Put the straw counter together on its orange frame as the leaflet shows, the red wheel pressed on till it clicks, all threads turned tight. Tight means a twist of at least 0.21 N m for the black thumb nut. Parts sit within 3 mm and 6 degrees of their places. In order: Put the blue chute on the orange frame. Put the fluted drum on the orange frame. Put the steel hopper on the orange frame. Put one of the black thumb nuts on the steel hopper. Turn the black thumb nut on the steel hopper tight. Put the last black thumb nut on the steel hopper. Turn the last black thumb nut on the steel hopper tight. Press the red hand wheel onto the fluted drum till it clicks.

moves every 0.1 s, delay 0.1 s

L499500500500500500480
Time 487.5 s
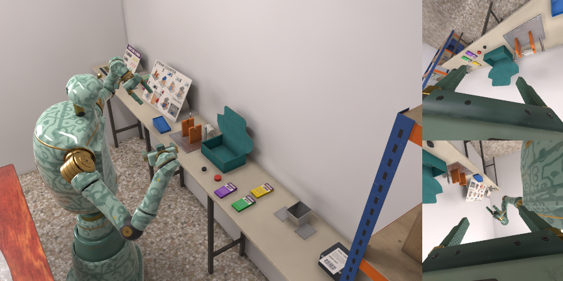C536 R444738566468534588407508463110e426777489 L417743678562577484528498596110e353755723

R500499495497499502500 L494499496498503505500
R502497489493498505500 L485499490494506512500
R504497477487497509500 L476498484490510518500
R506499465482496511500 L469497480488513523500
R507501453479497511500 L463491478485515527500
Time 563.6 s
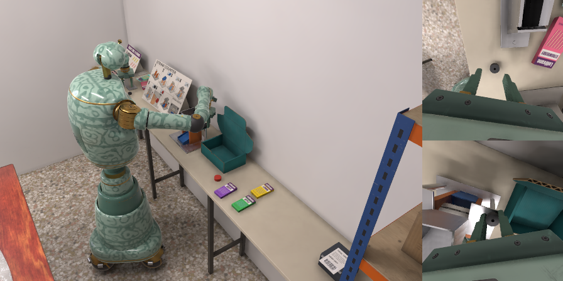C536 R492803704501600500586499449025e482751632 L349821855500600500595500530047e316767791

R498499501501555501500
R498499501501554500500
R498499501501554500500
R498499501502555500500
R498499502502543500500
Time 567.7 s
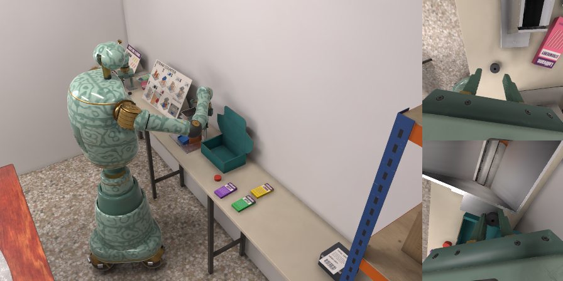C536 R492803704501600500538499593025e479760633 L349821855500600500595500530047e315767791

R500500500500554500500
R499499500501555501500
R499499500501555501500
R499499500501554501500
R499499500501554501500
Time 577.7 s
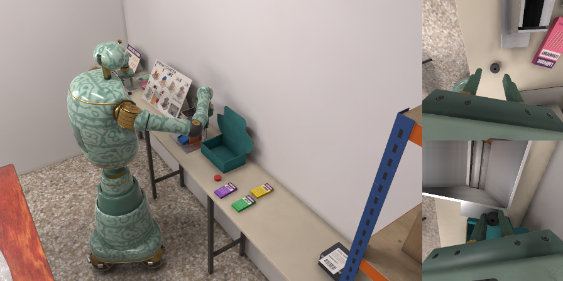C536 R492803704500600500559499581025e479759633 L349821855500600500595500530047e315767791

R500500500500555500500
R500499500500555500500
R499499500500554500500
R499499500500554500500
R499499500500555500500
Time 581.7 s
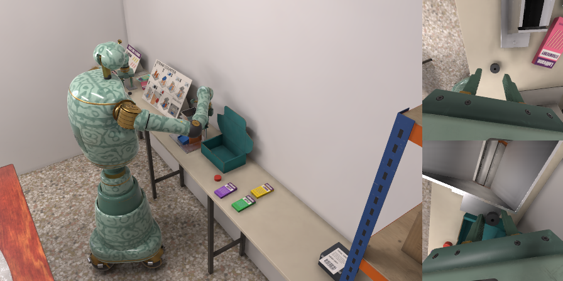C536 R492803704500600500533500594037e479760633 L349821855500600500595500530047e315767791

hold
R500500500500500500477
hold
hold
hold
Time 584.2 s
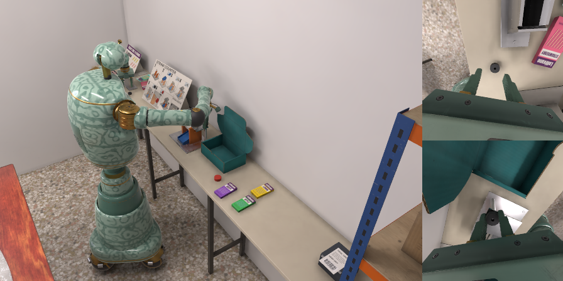C536 R492803704501600499468499405025e483743632 L349821855500600500595500530047e315767791

hold
R498499502501499500512
hold
hold
hold
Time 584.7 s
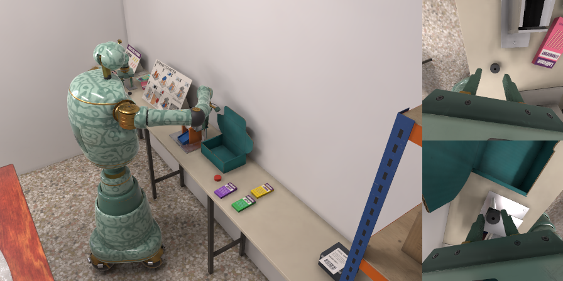C536 R492803704501600500467500406037e483742632 L349821855500600500595500530047e315767791

R500499499501496500500
R500499499501478500500
R500500500500458500500
R500500500499448499500
R499500500500446499500
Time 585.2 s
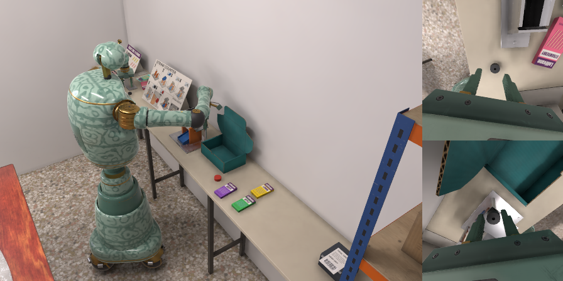C536 R492803704500600500507500400037e483744631 L349821855500600500595500530047e315767791

R500500499500446500500
R500500498500446500500
R500500499500446499500e498513501
R500500500500446499500
R499500500499446500500
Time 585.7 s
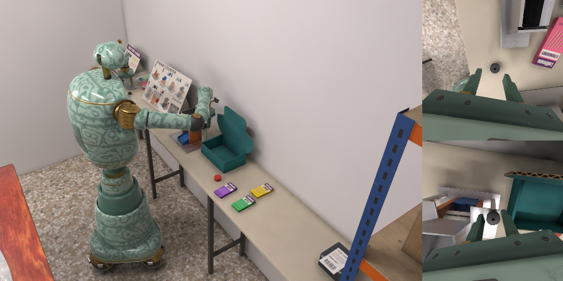C536 R492803704501600501586500449037e482750631 L349821855500600500595500530047e315767791

R500500499499445499500
R500500499500445499500
R499499500500446500500
R499500500500446500500e496513502
R500500500500446499500
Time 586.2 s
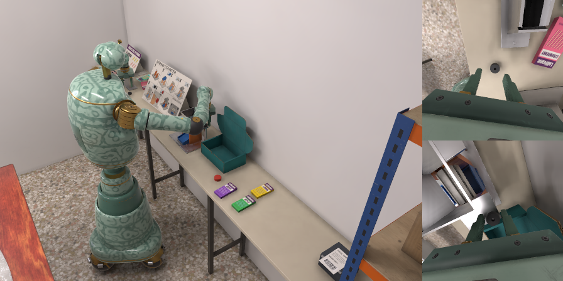C536 R492803704500600500590500544037e481755632 L349821855500600500595500530047e315767791

R500500499500446499500
R500500499500449500500
R500500499500467500500
hold
hold
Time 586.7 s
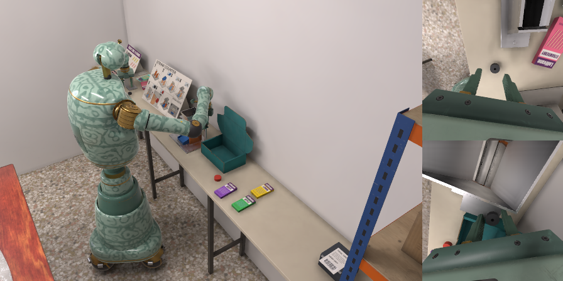C536 R492803704500600500534500594037e479760633 L349821855500600500595500530047e315767791

hold
R499500500500500500477
hold
hold
hold
R500500500500512500500
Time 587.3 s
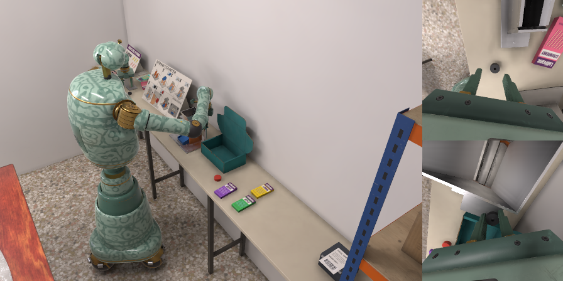C536 R492803704500600500533500595025e479760633 L349821855500600500595500530047e315767791

R500500500500533500500
R500500500500548500500e503493499
R500500500500554500500
R499499500500555500500
R499499500500554500500
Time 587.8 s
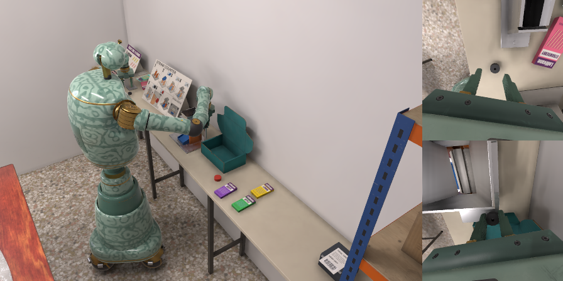C536 R492803704501600500580499560025e480757632 L349821855500600500595500530047e315767791

R499499500501554500500
R499499500501554500500
R499499500501554500500
R499499501501554501500
R498499501501555501500e501493499
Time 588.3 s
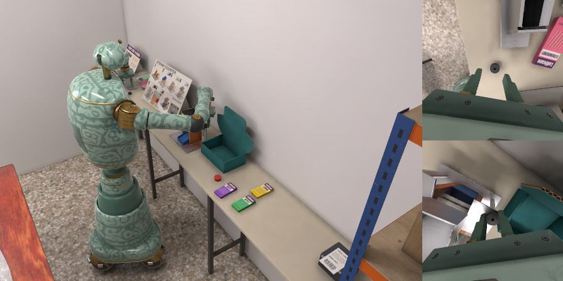C536 R492803704501600500595499467025e482751632 L349821855500600500595500530047e315767791

R498499501501555501500
R498499501501555500500
R498499501501554500500
R498499501501554500500
R498499502502555500500
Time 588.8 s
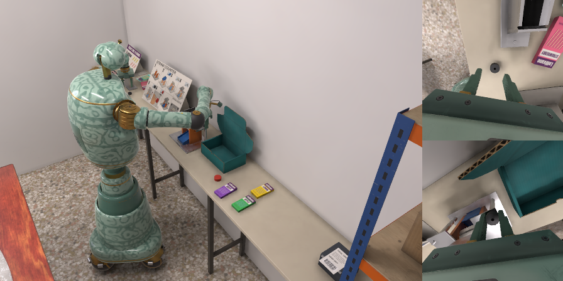C536 R492803704501600499525499403025e482746632 L349821855500600500595500530047e315767791

R498499502502543500500
R498499502501522500500
hold
hold
hold
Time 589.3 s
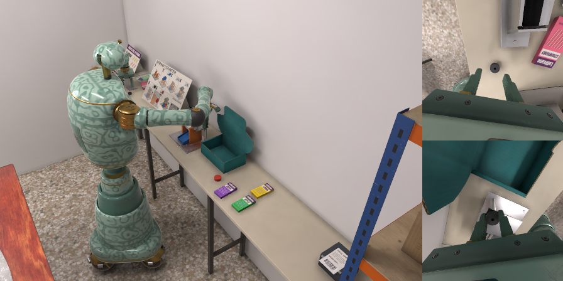C536 R492803704501600499467499406025e483742632 L349821855500600500595500530047e315767791

R498499502501499500512
hold
hold
R500499500501500500500
R501499499501490500500
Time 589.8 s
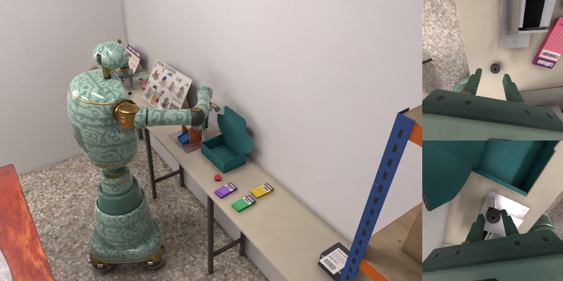C536 R492803705501600500467500405037e483742632 L349821855500600500595500530047e315767791

R500500499500471500500
R499500500500457500500
R500500500500452499500
R500500499500452499500
R500499499500452499500
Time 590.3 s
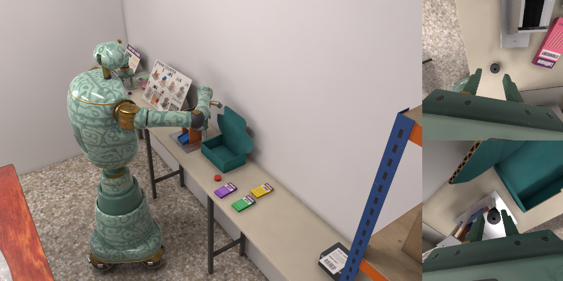C536 R492803704501600501528500404037e482745631 L349821855500600500595500530047e315767791

R500500499500462500500
R500500500500480500500
hold
hold
hold
R500499499499501500477
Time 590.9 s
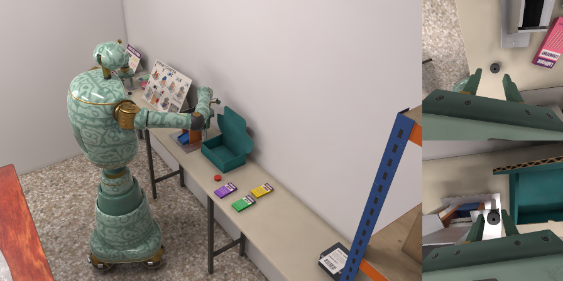C536 R492803704501600501566500425037e482748631 L349821855500600500595500530047e315767791

R501499499500502500500
R501500499500509500500e500502499
R500500500500518500500
R500500500500523500500
R500500500501524500500
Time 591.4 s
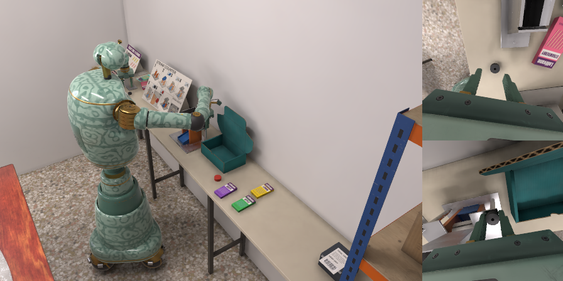C536 R492803704501600500552500415027e482748631 L349821855500600500595500530047e315767791

R500499500501523500500
R499499500500523500500
R499499500500523501500
R499499501500524501500
R499499501500524501500
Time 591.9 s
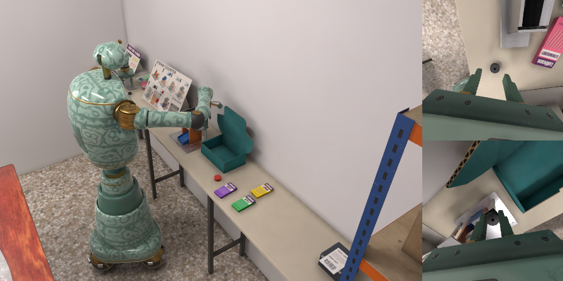C536 R492803704501600500513500401025e483746631 L349821855500600500595500530047e315767791

R499499501500522500500
R499499501500515500500
hold
hold
hold
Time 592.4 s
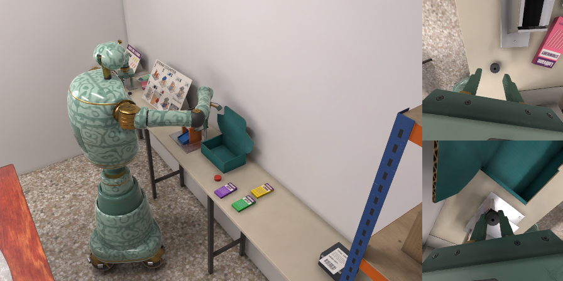C536 R492803704501600500489500401025e483744631 L349821855500600500595500530047e315767791

R499499500500501500512 L502502500500497500500
R499499500500500500500 L503505500500495500500
R500495499 L504510500500494500500
R500490499 L504515499500495500500
R500484499 L503522499500497500500
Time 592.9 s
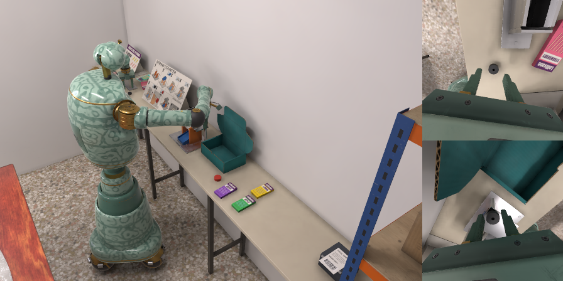C536 R492802704501600500489500401037e483743631 L351824855500600500593500537047e317768791

R500481500 L501528500
R500480500 L500525500
R499482500 L500519500
R499489499 L499510499
hold
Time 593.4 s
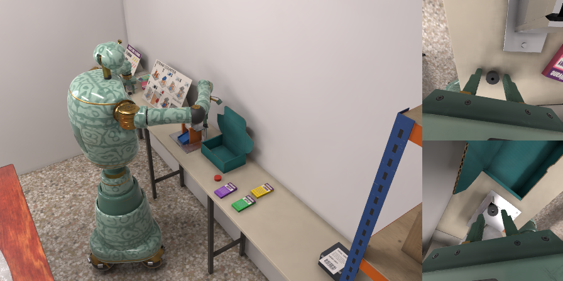C536 R492793704501600500489500401037e483738631 L351835855500600500593500538047e321773790

hold
R500500500
L499500500500499500468
hold
hold
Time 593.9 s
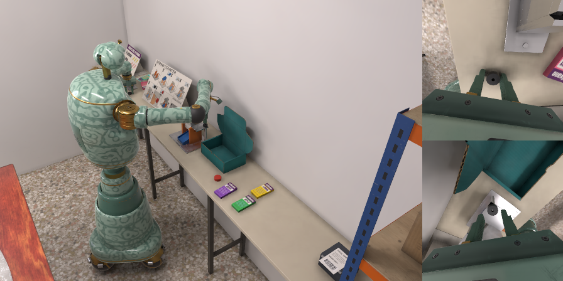C536 R492793704501600500489500401037e483737631 L351835855500600500592500538026e321773790

hold
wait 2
R502498491502498498522 L500491499
R503497479503495495500 L501481498501500500500
R505501463503494494500 L506472491503501500500
R507506452503493493500 L513469483505503500500
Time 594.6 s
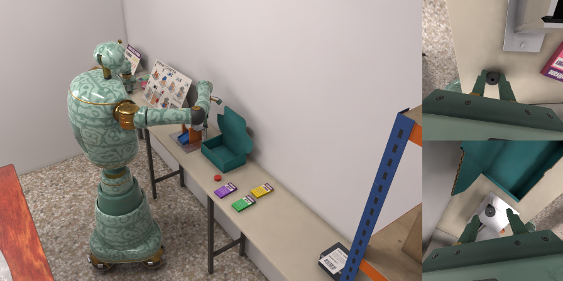C536 R493793702503600501491501400059e484738626 L351833855500600500592500539026e319772790

R508511447503493493500 L523471472505504500500e479494495
R508513445502493493500 L530476465503504500500e485495496
R508516445501493492500 L534480461502503500500e493495499
R509517446501492491500 L535483461501503500500e499495502
R509518447501491491500 L536484460500503500500e505496504
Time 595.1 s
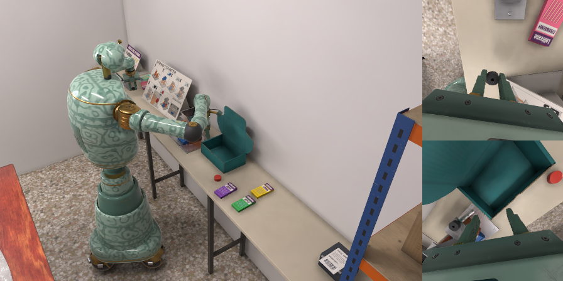C536 R497798674517598508505507400059e479742596 L364819841499600509594498533026e310769788

R509518446501491490500 L537485460500502500500e511498506
R508519446501491490500 L538485460500502500500e516499507
R507520447501490489500 L538486460500503500500e521501507
R507520448500490489500 L538487461499503500500e526503507
R506521448499491490500 L538487461499503500500e530504507
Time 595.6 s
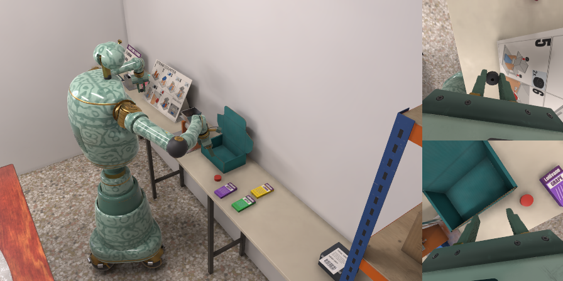C536 R502809646532594515523508403059e463742570 L383811820499599511596498529026e316768791

R506522450499491491500 L538487461499503500500e534503506
R507522454499492492500 L539487461500503500500e536497508
R507520466498494494500 L539488461500503500500e538488510
R507517480498496496500 L539488461499503500500e539483510
R504510491499497498500 L539488462499503500500e541479508
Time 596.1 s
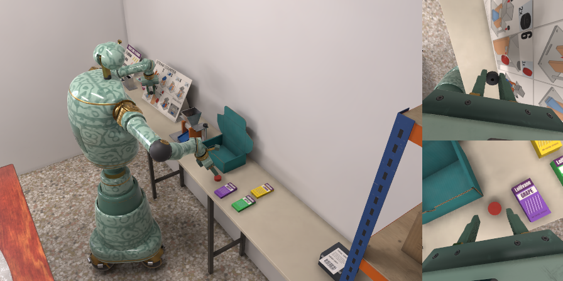C536 R506820623543588519538502408059e449736557 L403805800499599511597498524026e333767795

R501503497500499499500 L539488462499503500500e543478505
L539488461499503500500e546477502
L539488461498503500500e547478498
L540488462498503500500e547479494
L540488462499504500500e546481490
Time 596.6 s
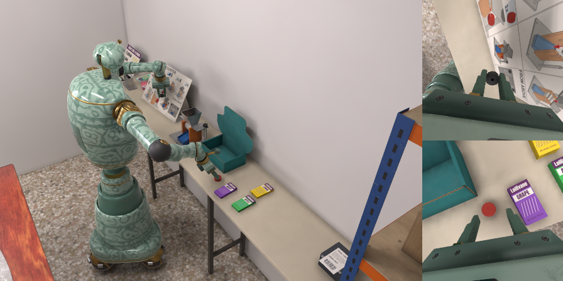C536 R507823621544588520540500408059e449736557 L423799780498600509598500519026e356755797

L539489461499504499500e547483485
L540489461498504499500e545483482
L540489462498505500500e544480478
L540490462498506500500e543484474
L541491462498506499500e541492470
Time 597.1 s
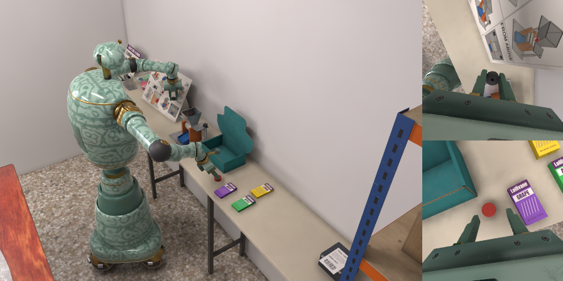C536 R507823621544588520540500408059e449736557 L444794760498600507599501512026e381745789

L541493462498507499500e539498466
L540496464497509499500e535502464
L536500467497510499500
L526507476496511499500
L515512486497510498500
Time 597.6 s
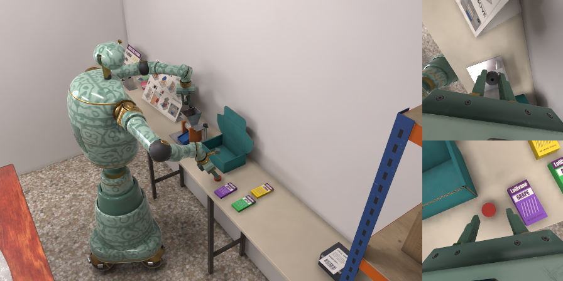C536 R507823621544588520540500408059e449736557 L465791742498600503600502498026e401743771

L506510495498507498500
hold
hold
hold
L500500500
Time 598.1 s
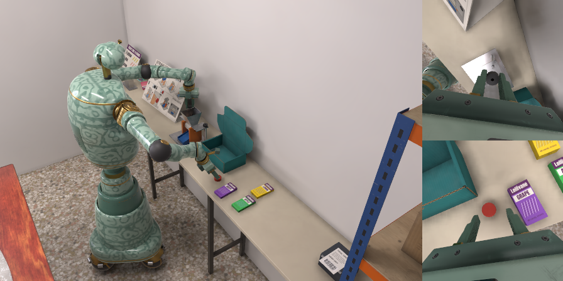C536 R507823621544588520540500408059e449736557 L469795738500600501599500488026e403746767

hold
hold
hold
L501505501499501500500
L502510502499502499500
L502512502499502499500
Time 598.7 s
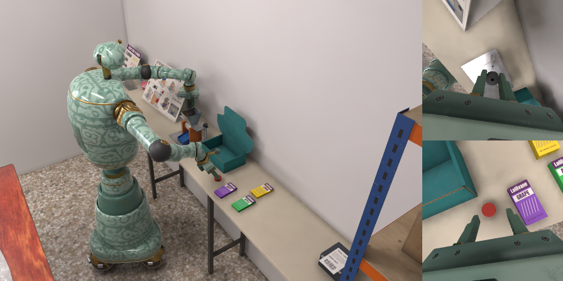C536 R507823621544588520540500408059e449736557 L469796738500600500599500487026e403747767

L501511502
L500509501
L500508500
L500506500
L499505500
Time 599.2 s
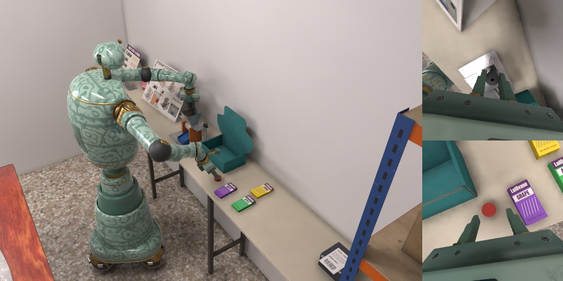C536 R507823621544588520540500408059e449736557 L470801739501600499599499485026e403751767

L499504500
L500504500
hold
hold
hold
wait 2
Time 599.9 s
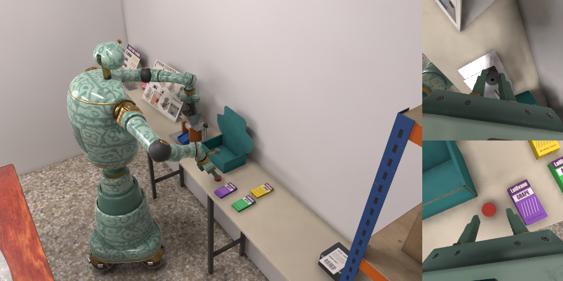C536 R507823621544588520540500408059e449736557 L470803739501600499599499485026e402752766

L500502500500522499500
L500502500501544499500
L500502500501555500500e499512495
L499502500501556500500
L499502500501555499500
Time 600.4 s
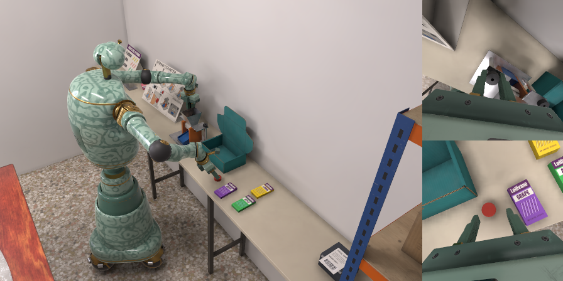C536 R507823621544588520540500408059e449736557 L470803739501600499574498432026e402754765

L499502501502555499500
L499502501502556500500
L500502501501556500500
L500500500501555499500e500510494
L500500501501555499500
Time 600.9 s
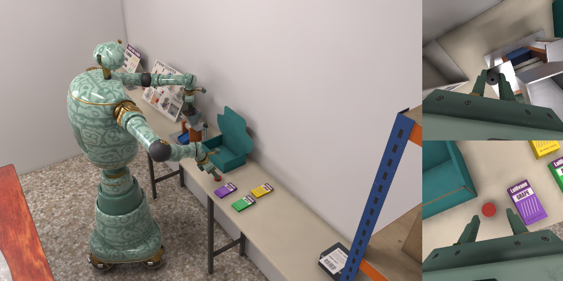C536 R507823621544588520540500408059e449736557 L470803739501600499483499401026e402759763

L500500501501555499500
L500500502502554499500
L500500502502555499500
L500500502502555499500e500509494
L501500503501555499500
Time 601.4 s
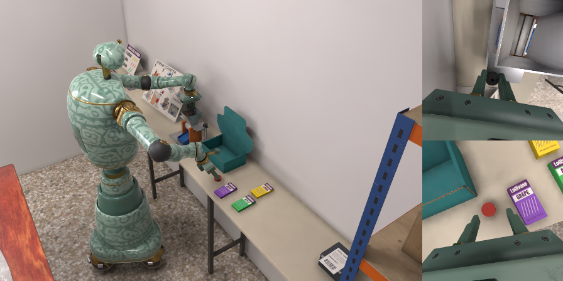C536 R507823620544588520540500408059e449736557 L470803738500600499408500460025e402763761

L501500503501554499500
L501500503502555498500
L502500503502555498500
L502500503502555498500
L502500503501554498500e500508492
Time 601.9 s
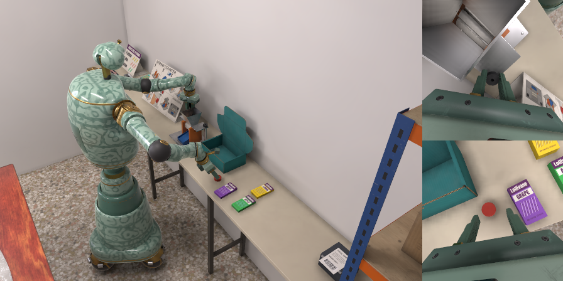C536 R506822620544587520540500408059e449736557 L469803738500600499416501555025e402766758

L503500503501554498500
L503500503501555498500e500502498
L503500502502555498500
L503499502501555498500
L504499502501555498500e500498502
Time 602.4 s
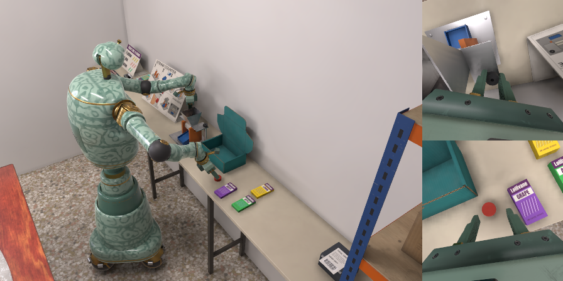C536 R506822621544587520540500408059e449736557 L469803739500600499500501600025e402768756

L504499501501551497500e499498503
L503499501501533498500
hold
hold
L503499500
